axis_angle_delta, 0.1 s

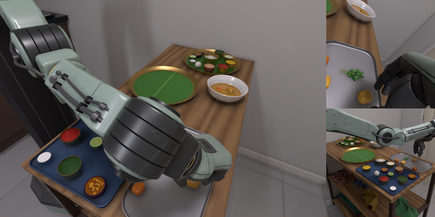R 809 36 81, 0 0 -100, 33 94 0, 34, tips 20 30 149, 31 82 150, 8 83 150, -13 48 80. Base. Camera 874 -172 456, -46 60 -65, 77 63 4

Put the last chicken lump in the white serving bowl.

position: 0.0 0.1 0.0; rotation: -0.75 -0.46 -0.47 0.2; gripper: 3.4; thumb: 0.0 0.0 0.0; ring: 0.0 0.0 0.0
base: 0.0 0.0 0.0
